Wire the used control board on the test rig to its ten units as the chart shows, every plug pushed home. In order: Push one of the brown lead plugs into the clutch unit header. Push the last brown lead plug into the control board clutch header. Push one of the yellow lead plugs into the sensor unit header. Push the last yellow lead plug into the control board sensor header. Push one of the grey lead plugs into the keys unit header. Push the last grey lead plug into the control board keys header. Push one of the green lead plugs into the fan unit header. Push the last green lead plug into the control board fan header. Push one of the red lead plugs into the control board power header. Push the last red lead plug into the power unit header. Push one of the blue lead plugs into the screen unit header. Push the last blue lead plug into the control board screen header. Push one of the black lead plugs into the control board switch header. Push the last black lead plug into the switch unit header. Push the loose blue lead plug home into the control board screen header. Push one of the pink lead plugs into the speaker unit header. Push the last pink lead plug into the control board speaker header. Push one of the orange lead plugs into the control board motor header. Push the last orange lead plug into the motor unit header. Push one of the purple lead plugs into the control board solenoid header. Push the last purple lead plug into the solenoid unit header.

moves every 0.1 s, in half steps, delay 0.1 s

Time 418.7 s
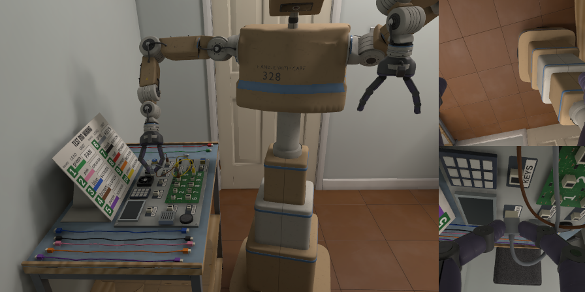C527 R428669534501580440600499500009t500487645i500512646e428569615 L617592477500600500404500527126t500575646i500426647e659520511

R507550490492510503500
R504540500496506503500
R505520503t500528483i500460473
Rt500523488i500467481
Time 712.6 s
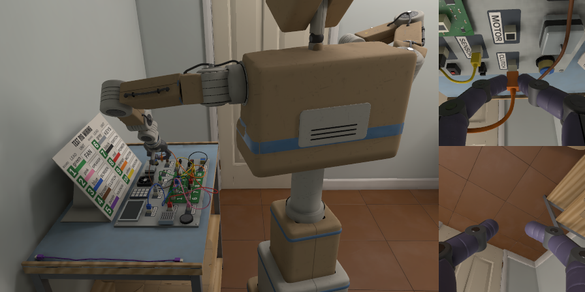C527 R610638569493598516411501455026t500479646i500521647e664550559 L431675568503579561400500506005t500512645i500491646e423580484

L503516499t500471482i500540471
Lt500476487i500533479
Lt500482492i500526486
Lt500486494i500521490
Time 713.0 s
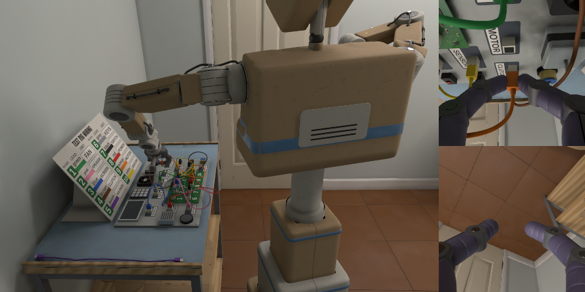C527 R610638569493598516410501455026t500479646i500521647e664550559 L431679569503578563400499506005t500512645i500490646e424583486

L504498497
L504502497t500485493
L504506497499498497500
L505508498
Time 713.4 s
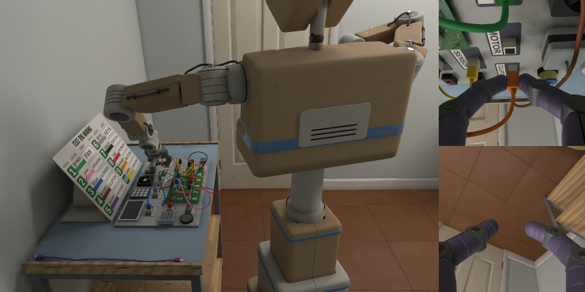C527 R610638569493598516410501455026t500479646i500521647e664550559 L431680569503578563400500506006t500513646i500490646e425584486

L505508498
L504508497498498499500
L504508497
L504508497
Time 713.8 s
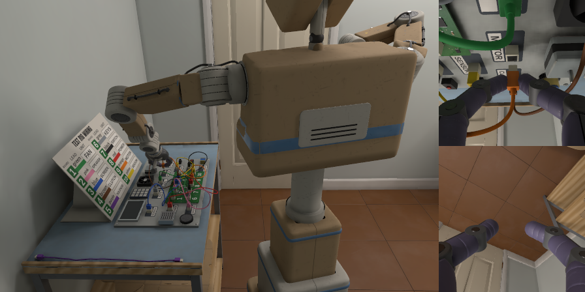C527 R610638569493598516410501455026t500479646i500521647e664550559 L431682569504578562400501504006t500513646i500490646e425585487

L503508499
L503508499
L503508499
L503508499
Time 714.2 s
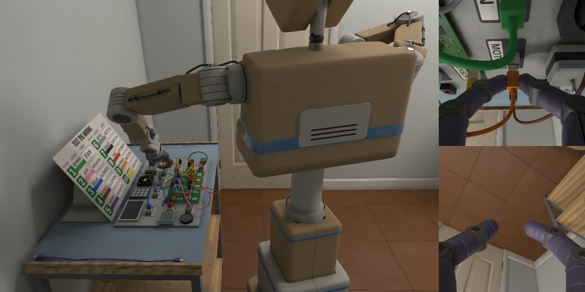C527 R610638569493598516411501455026t500479646i500521647e664550559 L431685569504578562400501504006t500513646i500490646e426586488

L503512499t500481491i500526486
L503514499t500478489i500530482
L503518499t500476487i500533479
L503520499t500473485i500537475
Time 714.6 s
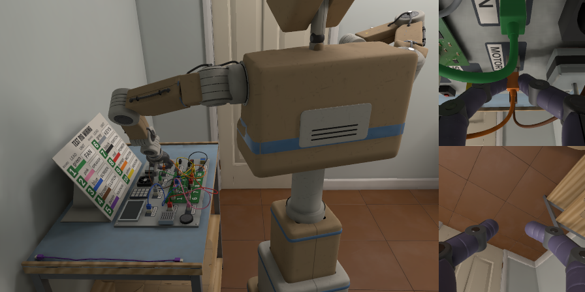C527 R610638568493598516410501455026t500479646i500521647e664550559 L431686569503578563400501504005t500512645i500490646e426587489

L502522496t500470483i500540472
L503522495t500469481i500541470
hold
L504510497
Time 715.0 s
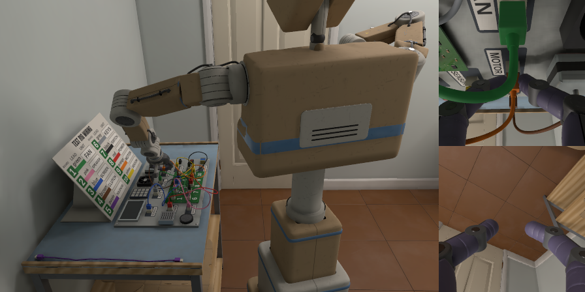C527 R610638568493598516411501455026t500479646i500521647e664550559 L431687569503578563400501504005t500512645i500491645e427589490

L502504496
L502500496
L502498496
hold
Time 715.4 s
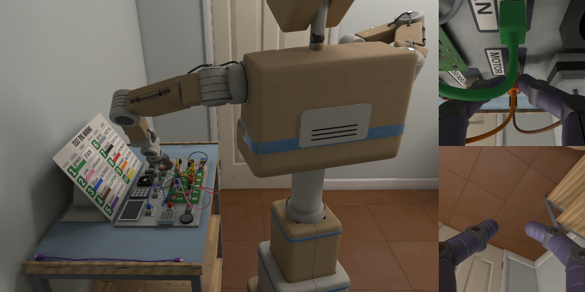C527 R610639569493598516410501455026t500479646i500521647e664550559 L431687569503578562400501504005t500512645i500491645e427588490

L504498497
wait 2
Lt500482491i500525486
Lt500498499i500503499
Lt500502500i500499500
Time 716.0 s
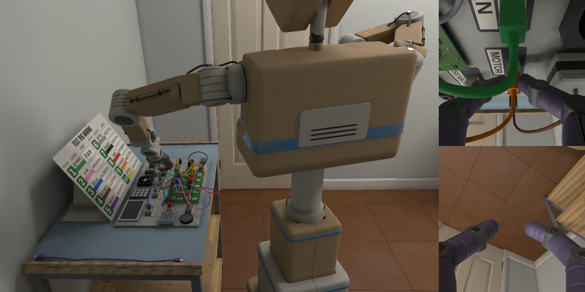C527 R610638569493598516410501455026t500479646i500521647e664550559 L431687569503578562400501504005t500513645i500491645e427588489

Lt500504500i500497500
Lt500505500i500493500
Lt500506500i500492500
Lt500503501i500494501
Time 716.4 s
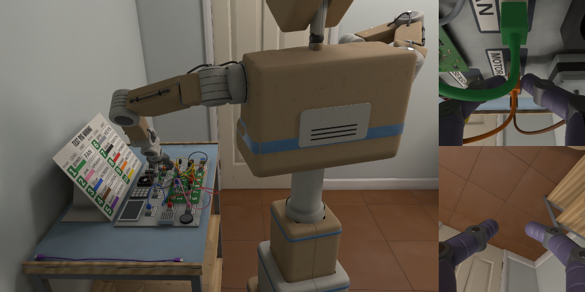C527 R610638569493598516410501455026t500479646i500521647e664550559 L432687569504578562400501504015t500518645i500486646e427588489

hold
L502488492t500499500
L501474480
L500456473
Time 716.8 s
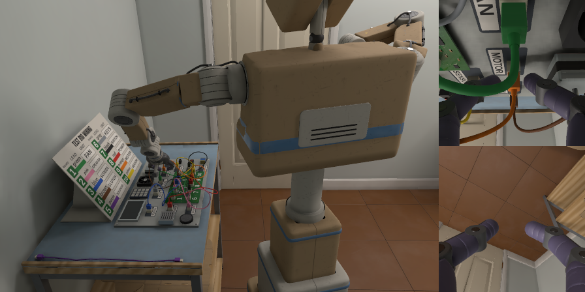C527 R610638569493598516411501455026t500479646i500521647e664550559 L432686568503578562400501504022t500520646i500481647e426588489

L498436468498502499500
L498418472496506500500
L497398479489512499500
L494386477484518501500
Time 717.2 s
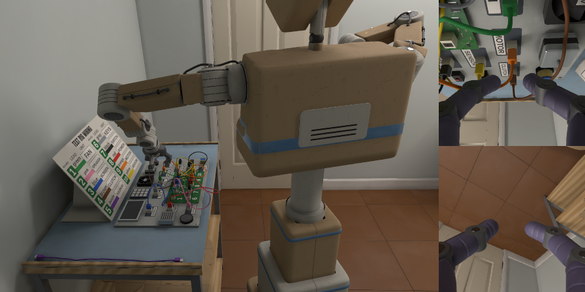C527 R610638568493598516410501455026t500479646i500521647e664550559 L431673562505580560400501506021t500519646i500481647e422580479

L485386462479524503500
L478408436476526504500
L470444407473528505500
L463474389470530507500
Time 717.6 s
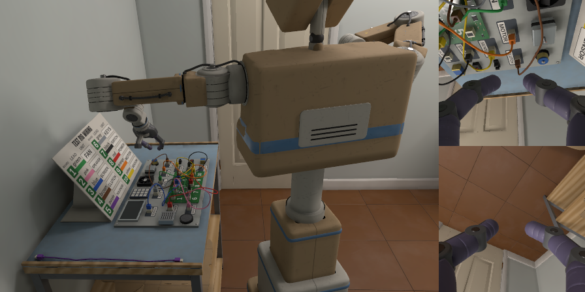C527 R610638569493598516411501455026t500479646i500521647e664550559 L426652549512589545403500525021t500519646i500481647e421570466

L460490381469532509500
L462496381468532511500
L463498380467534513500
L463496380467536517500
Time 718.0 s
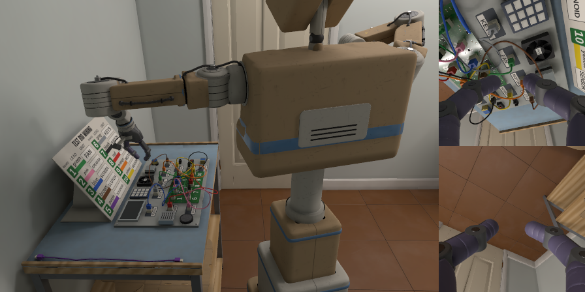C527 R610638568493598516411501455026t500479646i500521647e664550559 L419651527513596525410501544021t500519646i500481647e421570459

L465496380468538520500
L469498389471536519500
L476498413479528516500
L479496430481522515500
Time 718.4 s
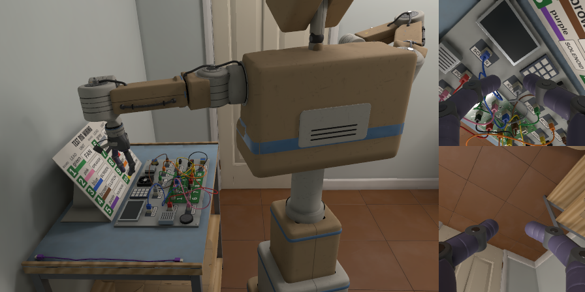C527 R610638568493598516410501455026t500479646i500521647e664550559 L411651503504600503424501565021t500519646i500481647e422570453

L482496436484520514500
Re497498501 L479498421482524518500e509470473
L473498400480532523500e516456459
L469498382479536530500e524440447
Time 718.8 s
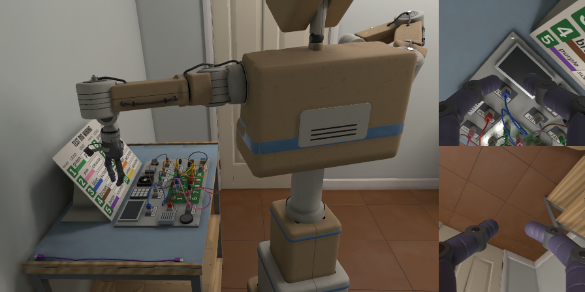C527 R610638569493598516410501455026t500479646i500521647e664549559 L406651488491599492436501577021t500519646i500481647e424566447

L466498379480538532500e531434446
L465498380482536531500
L461500383485536531500
L445508399489536532500
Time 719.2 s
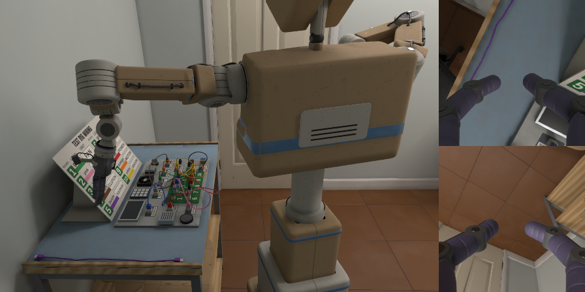C527 R610638568493598516411501455026t500479646i500521647e664549559 L397652463466593484459501591021t500519646i500481647e430553435

L421520424491534531500
L400532453493532532500e504526482
L389540481496532531500e488540503
L389550499497530530500e470552530
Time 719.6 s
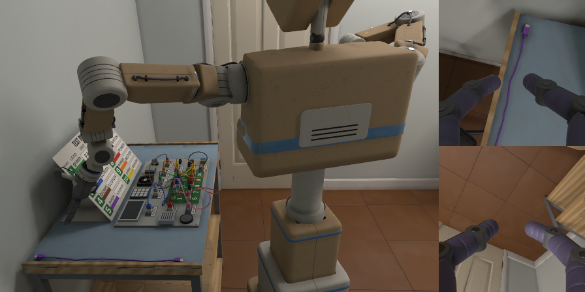C527 R610638568493598516411501455026t500479646i500521647e664549559 L379657449444582489481501598021t500519646i500481647e435552427

L394560504499528529500
L413566504501524525500
L434572503501520521500e450580616
L456570508503516517500e461590626
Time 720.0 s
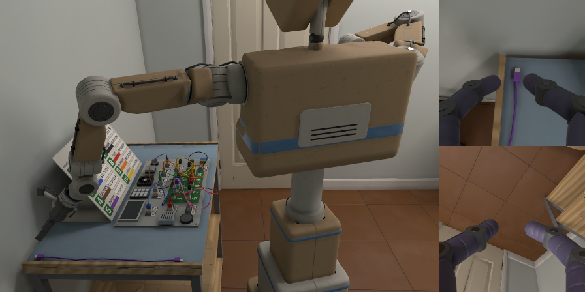C527 R610638568493598516411501455026t500479646i500521647e664549559 L358670449429570499499501600021t500519646i500481647e427564438

L473568509503514512500e484602601
L485560508503510508500e501594565
L493550501e509576536
L496532503501502503500e511546519
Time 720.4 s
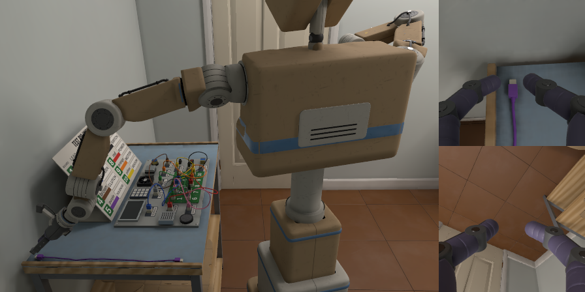C527 R610638569493598516410501455026t500479646i500521647e664549559 L352683450424565506508500600021t500519646i500481647e423582458

hold
L502500501
hold
Li500501500
L502500501t500497499i500505498
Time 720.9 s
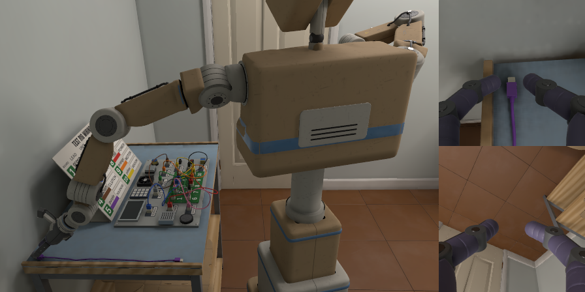C527 R610638569493598516410501455026t500479646i500521647e664549559 L351686450424564506508500600021t500519646i500481647e424588460

L502504501t500490496i500516494
L502508501t500495499i500508498
L502508501t500490496i500515494
L502508501t500505503i500491504
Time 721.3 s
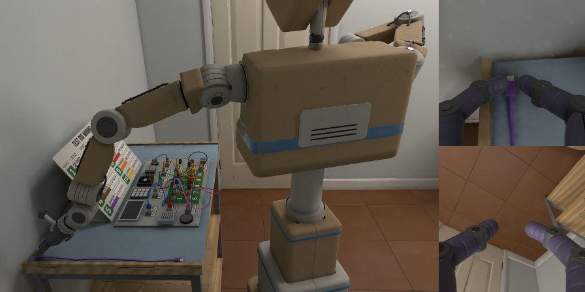C527 R610638568493598516410501455026t500479646i500521647e664549559 L351688451424564506508500600004t500512644i500492643e425591461

L502508501e504514495
L502508501
L501508498
L503508499
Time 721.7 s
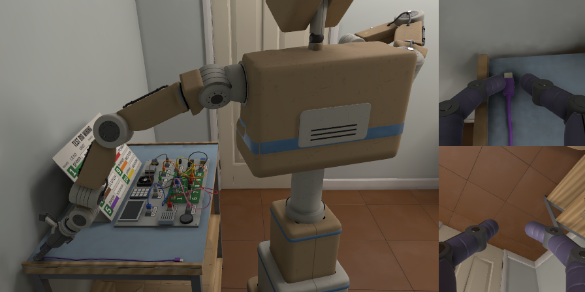C527 R610638568493598516410501455026t500479646i500521647e664549559 L351690451424564506508500600015t500516646i500485646e425593460

L503508499
L503508499
L503510499
L503496499
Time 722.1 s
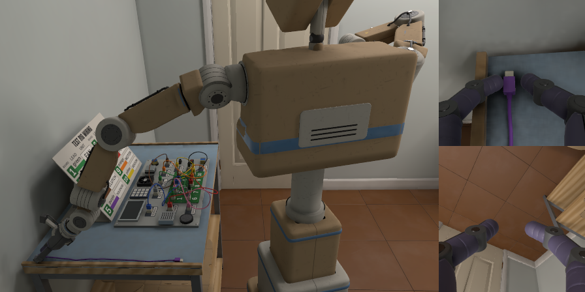C527 R610638569493598516410501455026t500479646i500521647e664549559 L351692451423564506508500600016t500517646i500484646e426596461

hold
hold
hold
hold
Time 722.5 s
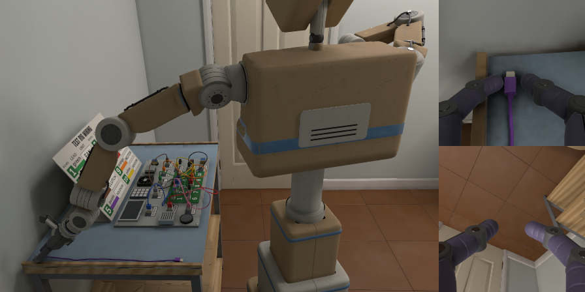C527 R610638568493598516410501455026t500479646i500521647e664549559 L351692451424564506508500600016t500517646i500484646e426595461

hold
L505498509
L506500519
L505498522i500499500
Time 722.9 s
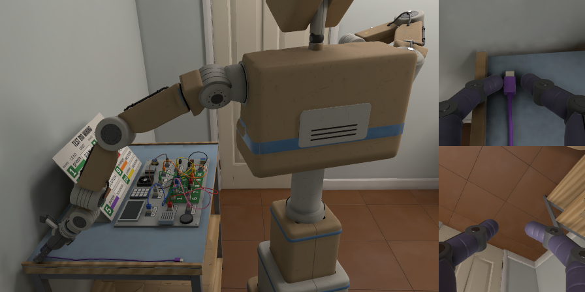C527 R610638568493598516411501455026t500479646i500521647e664549559 L351692452424564506508500600017t500517646i500483647e426595461

L504496520
L502492510e498492495
L502492501e499494488
L502492496i500501500
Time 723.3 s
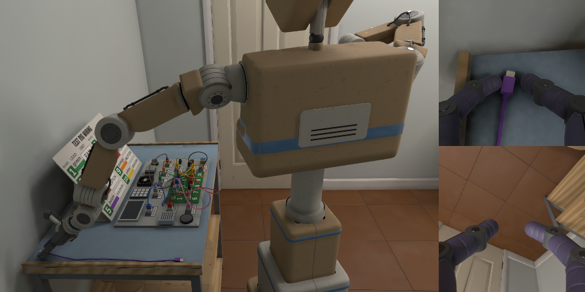C527 R610638569493598516411501455026t500479646i500521647e664549559 L351692456424564506508500600018t500517646i500482647e426594461

hold
hold
hold
L506498492500514500500
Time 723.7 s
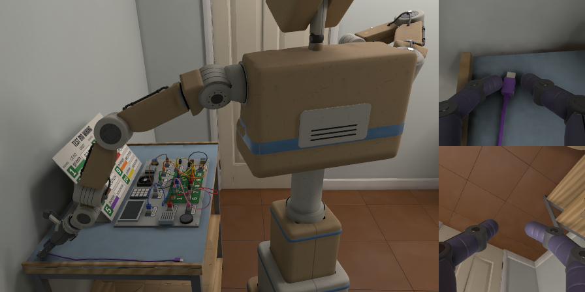C527 R610638568493598516410501455026t500479646i500521647e664549559 L351692456424564506508500600017t500517646i500483647e425593460

L509500487500528500500
L508504488500522500500
L505504494e509518487
L504502500502502501500
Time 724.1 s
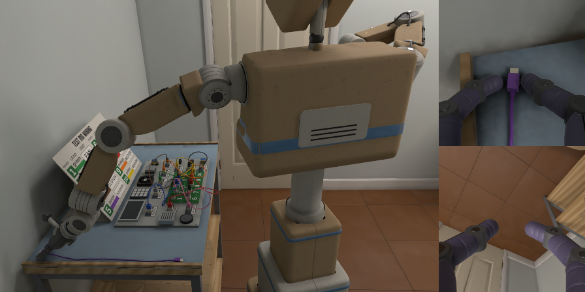C527 R610638568493598516410501455026t500479646i500521647e664549559 L352692454425565516521500598017t500517646i500483647e427596458

L503498499
hold
Lt500501500
Lt500495500i500505500
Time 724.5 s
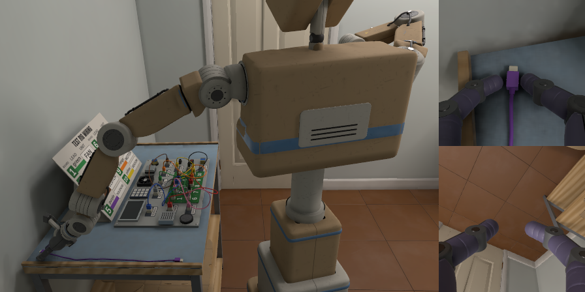C527 R610638569493598516410501455026t500479646i500521647e664549559 L352693455425564517522500598017t500517646i500483647e428598457

hold
Li500506500
Lt500494500i500506500
Lt500498499i500503499
Lt500487494i500520491
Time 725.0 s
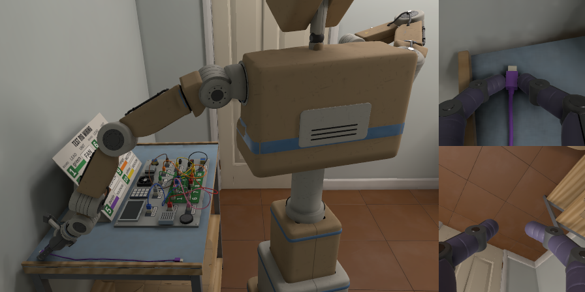C527 R610638568493598516411501455026t500479646i500521647e664549559 L353693454425564517522500598010t500513647i500487648e428598457

Lt500476486i500535478
Lt500469480i500544467
Li500543468
Lt500471482i500543468
